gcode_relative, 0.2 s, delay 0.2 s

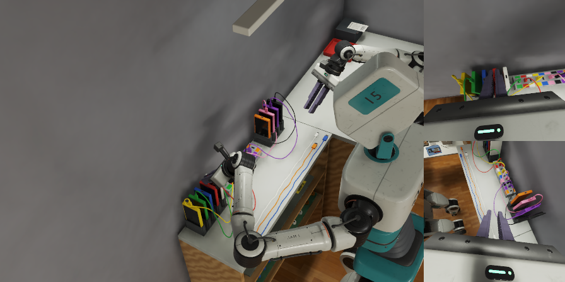R 418 -253 230, 27 49 -83, 89 -45 2, 19. L 601 211 187, 66 -1 -75, 0 -100 1, 6. Base. Camera -141 1035 1544, 44 -53 -72, -83 -55 -11

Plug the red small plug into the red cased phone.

T2 G91 G1 X-0.7 Y0.1 Z-3.9 A0.0 B0.0 C0.0 S0.0
